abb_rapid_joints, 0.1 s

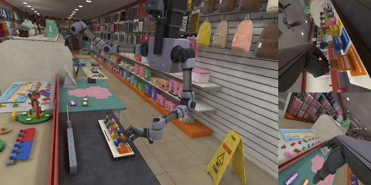R joints 78 47 50 158 94 -152, 540 -746 609, -6 -20 -98, 15 -97 19, 96, tips 15 -12 123, 26 105 124, 5 106 125, -16 106 122, -40 102 103. L joints -5 14 85 102 -43 -157, 504 198 109, 91 -11 -40, -1 96 -28, 3, tips 14 -33 124, 21 -58 125, 5 -44 66, -12 -41 59, -27 -39 54. Torso joints 628. Base. Camera 1097 1069 745, -59 -75 -28, -80 60 8
T_ROB_R: MoveAbsJ [77.7,46.7,49.8,157.7,93.7,-152.3], vmax, fine, tool0;
T_ROB_R: g_MoveTo 96.0;
T_ROB_R: Set_thumb [15.0,-12.1,123.1];
T_ROB_R: Set_index [25.9,105.4,124.4];
T_ROB_R: Set_middle [5.0,106.3,125.3];
T_ROB_R: Set_ring [-16.1,106.2,121.7];
T_ROB_R: Set_little [-39.7,102.0,103.2];
T_ROB_L: MoveAbsJ [-4.6,13.9,84.6,101.7,-42.8,-157.0], vmax, fine, tool0;
T_ROB_L: g_MoveTo 2.6;
T_ROB_L: Set_thumb [14.4,-33.2,124.4];
T_ROB_L: Set_index [21.4,-58.1,125.4];
T_ROB_L: Set_middle [5.0,-43.5,66.0];
T_ROB_L: Set_ring [-11.6,-41.4,58.9];
T_ROB_L: Set_little [-27.5,-39.3,53.8];
Set_torso [628.0];
Set_base [0.0,0.0,0.0];

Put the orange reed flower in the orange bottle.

T_ROB_R: Set_thumb [15.0,-12.0,123.1];
T_ROB_L: MoveAbsJ [-4.5,13.9,84.3,101.6,-42.8,-157.0], vmax, fine, tool0;
T_ROB_L: g_MoveTo 0.0;
T_ROB_L: Set_thumb [16.5,-38.2,123.4];
T_ROB_L: Set_index [21.4,-54.1,124.4];
T_ROB_L: Set_middle [5.0,-43.5,65.9];
T_ROB_L: Set_ring [-11.5,-41.5,58.8];
T_ROB_L: Set_little [-27.3,-39.4,53.8];
Set_base [0.2,-0.1,0.0];
